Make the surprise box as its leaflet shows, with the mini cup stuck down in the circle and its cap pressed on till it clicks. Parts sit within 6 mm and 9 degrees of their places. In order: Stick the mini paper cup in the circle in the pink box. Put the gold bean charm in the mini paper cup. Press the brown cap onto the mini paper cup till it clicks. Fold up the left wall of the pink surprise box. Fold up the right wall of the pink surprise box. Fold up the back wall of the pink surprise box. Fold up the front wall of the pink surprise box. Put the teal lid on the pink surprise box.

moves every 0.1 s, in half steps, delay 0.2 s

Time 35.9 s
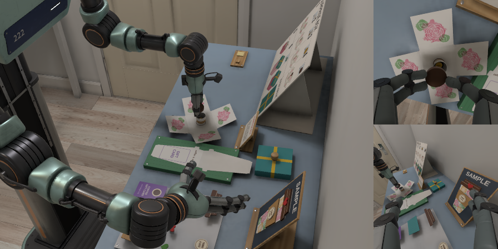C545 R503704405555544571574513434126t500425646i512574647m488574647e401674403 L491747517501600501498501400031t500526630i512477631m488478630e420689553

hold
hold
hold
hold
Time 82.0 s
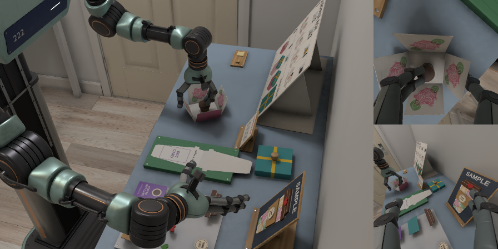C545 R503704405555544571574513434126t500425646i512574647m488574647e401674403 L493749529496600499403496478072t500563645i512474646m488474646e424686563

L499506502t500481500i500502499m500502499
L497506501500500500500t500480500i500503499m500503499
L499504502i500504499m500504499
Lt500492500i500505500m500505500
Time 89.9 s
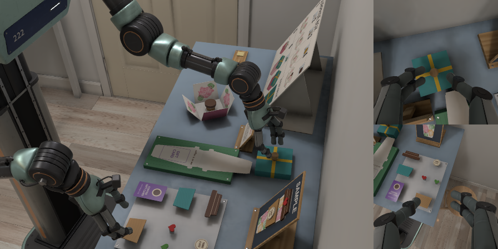C545 R449719395547588505509500400059t500461646i512537647m488537647e347686415 L546743467534592479448500415040t500529645i512472646m488472646e457673516

L497524501t500495500i500505500m500504500
L499512502500500500500t500495500i500505500m500504500
Lt500495500i500505500m500504500
Lt500495500i500505500m500504500
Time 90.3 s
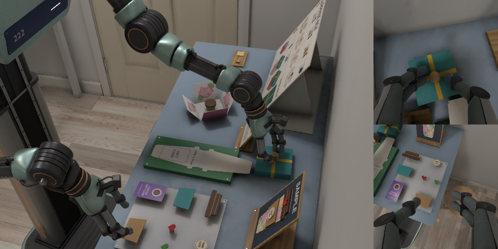C545 R449719395547588505509500400059t500461646i512537647m488537647e347686415 L547750467535591479448500414031t500524645i512477646m488476646e460669515

Lt500495500i500505500m500504500
Lt500495500i500505500m500504500
Lt500495500i500505500m500504500
Lt500495500i500505500m500504500
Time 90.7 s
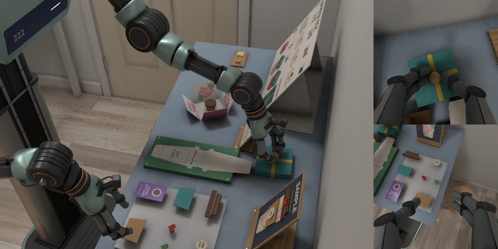C545 R449719395547588505509500400059t500461646i512537647m488537647e347686415 L547750467535591479448500414020t500518645i512482647m488481646e461669515

Lt500501500i500505500m500499500
Lt500499500i500501500m500501500
Lt500493497i500504498m500505498
Lt500487495i500506497m500508497
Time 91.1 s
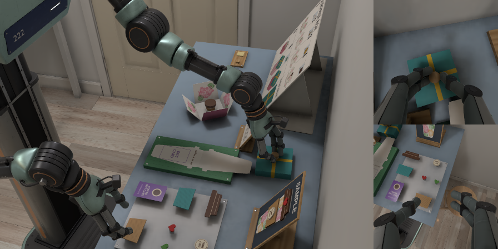C545 R449719395547588505509500400059t500461646i512537647m488537647e347686415 L547750467535591479448500414015t500517646i512487647m488482647e461669515

Lt500490496m500507498
Lt500489496i500507498m500508498
hold
Li500507497m500509497
Li500508497
L497498501
Lt500489495
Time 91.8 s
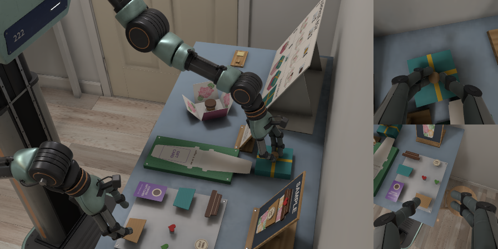C545 R449719395547588505509500400059t500461646i512537647m488537647e347686415 L547750467535591479448500414012t500514645i512487646m488483646e461669515

Lm500510497
Lt500488495
Li500509497
hold
L497486501i500509496m500511496
L497466501t500487494
L498448499i500509496
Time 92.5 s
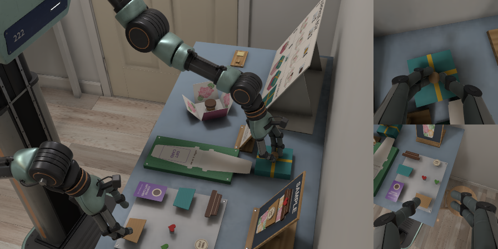C545 R449719395547588505509500400059t500461646i512537647m488537647e347686415 L547750467535591479448500414012t500514645i512488646m488483646e460670515

L500436493
L502426482m500512496
L507412471
L509402463
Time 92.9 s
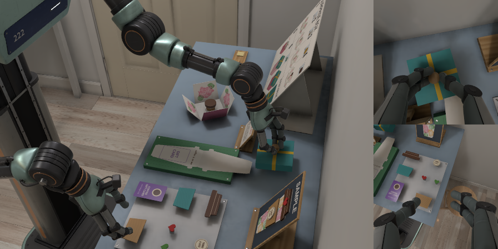C545 R449719395547588505509500400059t500461646i512537647m488537647e347686415 L547740466535591479448500414011t500514645i512488646m488483646e457672515

L506400461
L505400463
L507398459
L508400462
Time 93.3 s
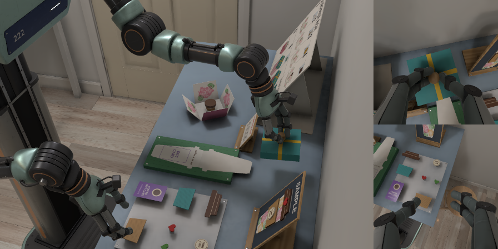C545 R449719395547588505509500400059t500461646i512537647m488537647e347686415 L549717457535591479448500414011t500514645i512488646m488483646e459667508

L508402462
L508398462
L507402464
L505416470
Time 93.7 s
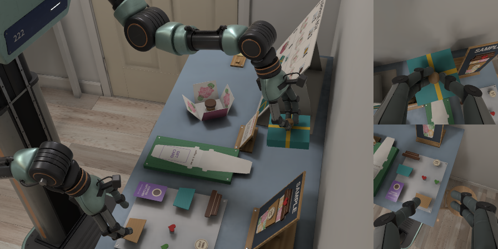C545 R449719395547588505509500400059t500461646i512537647m488537647e347686415 L551699449535591479448500414011t500514645i512488646m488483646e462661503

L504434476
L501462487
L500482496
hold
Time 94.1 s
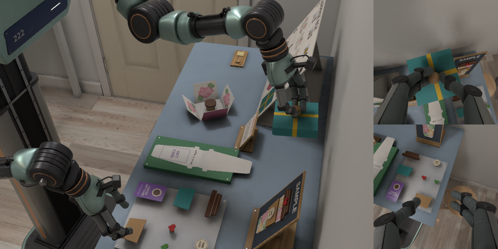C545 R449719395547588505509500400059t500461646i512537647m488537647e347686415 L552682442535591479448500414011t500513645i512488646m488483646e467650497

hold
L498498503
hold
hold
L498498503
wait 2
L498498503 B497502502
B490509509
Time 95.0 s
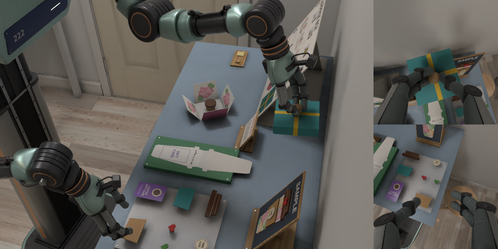C545 R449719395547588505509500400059t500461646i512537647m488537647e347686415 L552682442535591479448500414011t500513645i512488646m488483646e467650497

B479518518
B468527527
B459534534
B454538538
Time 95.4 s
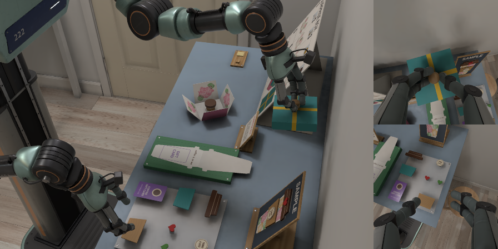C545 R449720400546588506512501401059t500461646i512537647m488537647e347686419 L552683450536591481450501413011t500514645i512488646m488483646e465650504

B451540541
B454537539
B460533535
B466527529
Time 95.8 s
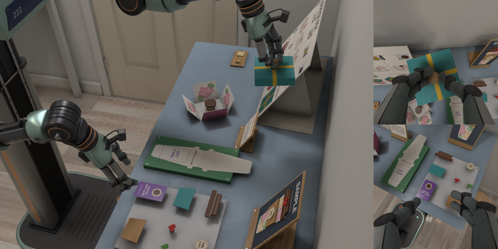C545 R447718433546588511523500403059t500461646i512537647m488537647e344686439 L544682494538591484460500408011t500513645i512488646m488483646e452651536

B476520521
B486511512
hold
L502500494
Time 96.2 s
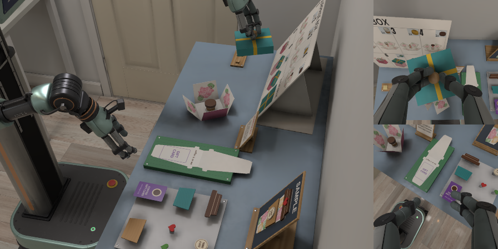C545 R444718458545588515531500405059t500461646i512537647m488537647e341686454 L534682528539591487469500405011t500513645i512488646m488483646e439650561

hold
hold
hold
hold
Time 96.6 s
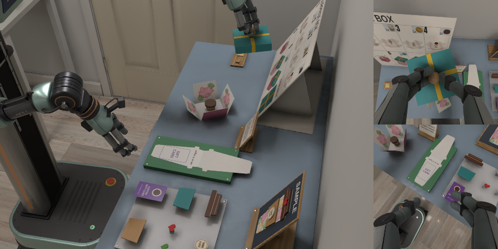C545 R444719457544588515532500405059t500461646i512537647m488537647e341686454 L534682527539591488469500405011t500513645i512488646m488483646e439650561

hold
hold
hold
hold
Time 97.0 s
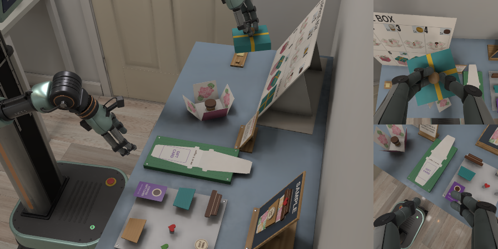C545 R443719458544588515532500405059t500461646i512537647m488537647e340686454 L534682528539591488469500405011t500513645i512488646m488483646e439650561

R516498523505490496500t500499500i500502500m500502500 L487504508496514500500t500488495m500513495
R534498546510480492500 L475510517491528499500
R551500564514472490500 L467518526489540498500
R560500570516468489500 L465520528487546499500
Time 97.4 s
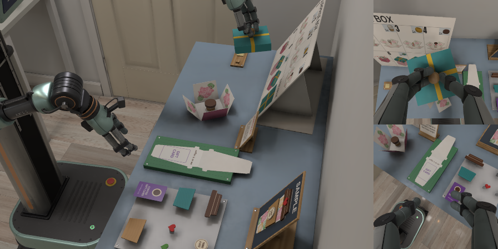C545 R446719461545587519536502407060t500461646i512538647m488538647e344687457 L532683528538591483463499407011t500514645i512488646m488483646e437654564

R563500572519466489500 L465522528487550499500
R561500571518468488500 L465522525485550497500
R563500572518468488500 L462522525484552499500
R562500574518466488500 L462522525486552500500
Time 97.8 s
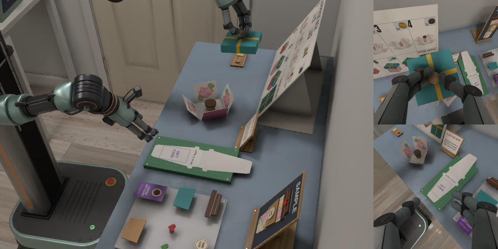C545 R459719475545580540557509418061t500461646i512539647m488539647e358689466 L525687533531588464434492425011t500514645i512488646m488483646e434663574

R564500575518466488500 L464520527487552499500
R561502571518468488500 L465522525485550497500
R563500572519466489500 L463522524484552499500
R561500568519468489500 L461522523486552500500
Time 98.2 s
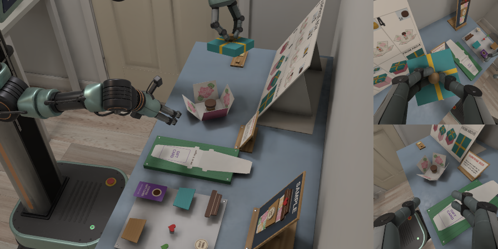C545 R471720489540571558574512434061t500461646i512539647m488539647e370688471 L519692537516584448414487452011t500514645i512488646m488483646e434665582

R550500556514474490500 L464520522487550499500
R535500542510480492500 L465520520487548499500
R516498523506490494500 L470516516489540498500
R504498505 L478510512491528499500
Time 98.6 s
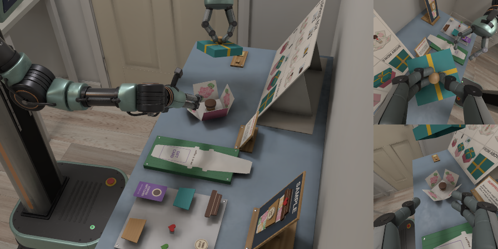C545 R485720505529559575589513456061t500461646i512539647m488539647e390681475 L510697543492577436402484493011t500514645i512488646m488483646e436664591

L487504506496516500500
R497498498 L494498501
hold
hold
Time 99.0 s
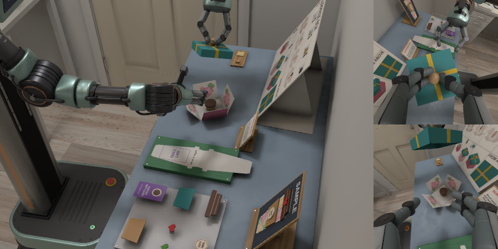C545 R487720507528557577590512458061t500461646i512539647m488539647e391680475 L506700545481573434402485512011t500514645i512488646m488483646e438662592

hold
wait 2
R496496500 L497498498
hold
hold
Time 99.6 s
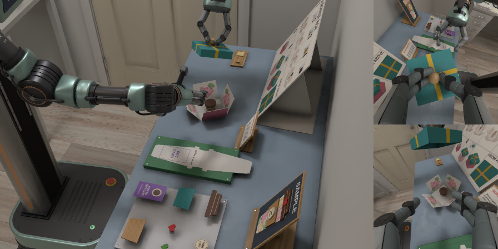C545 R486720507528557577590512458061t500461646i512539647m488539647e391680475 L506700545481573435402485511011t500514645i512488646m488483646e438662592

hold
R498502499 L496502500
R498514499e507512497 L496512500e503514499
R498530499e506530499 L497530501e503530499
R497544501e506542499 L498544499e503540499
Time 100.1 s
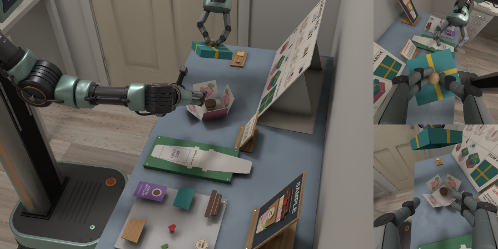C545 R486721507528557577590512458061t500461646i512539647m488539647e391681475 L506701544481573435402485511011t500514645i512488646m488483646e438663592

R498552499e506540499 L500552500e503540499
R497548501e506540499 L498546499e503540499
R497542501e506540499 L496540500e503540499
R497536501500500500500e506540499 L496536500m500514494e503540499
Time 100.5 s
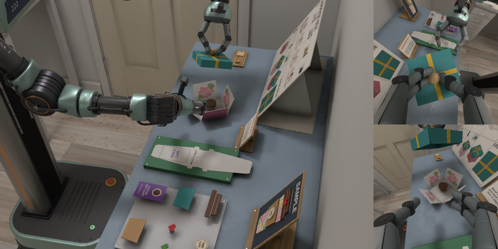C545 R486731507528557577590512458061t500461646i512539647m488539647e391688475 L506711544481573435402485511011t500514645i512488646m488483646e438670592

R498540499e506540499 L496540500e503540499
R498536499e504540498 L497538501e503540499
R498526499e503540499 L498526499e504536500
hold
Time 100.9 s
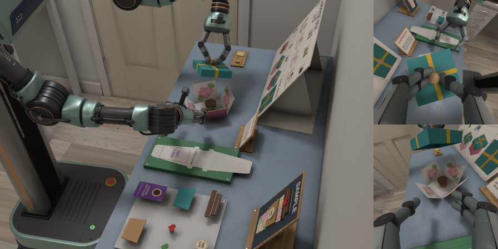C545 R487740507528557577590512458061t500461646i512539647m488539647e392699475 L506720544481573435402485511011t500514645i512488646m488483646e438681592

L497498501
R497496501
hold
hold
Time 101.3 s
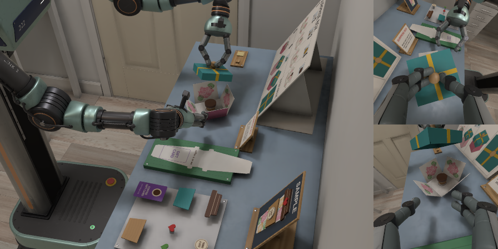C545 R486742507528557577590512458061t500461646i512539647m488539647e391703475 L506722544481573435402485511011t500514645i512488646m488483646e438684592

R506498499489500502500 L510500507504500498500
R514496497480498506500 L521500511508502495500
R516494498477498506500 L523498512509502497500
R510498499480500506500 L517498511507500497500
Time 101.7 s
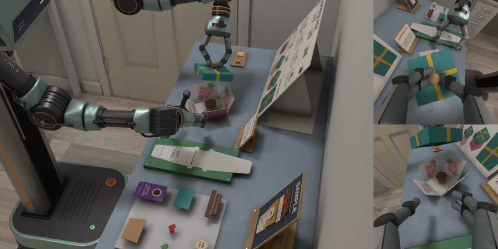C545 R488742506526563573590511458061t500461646i512539647m488539647e394701476 L508722546482575437402486511011t500514645i512488646m488483646e440682591

R504498498488500504500 L508496505504500498500
L501498503
hold
R498498499
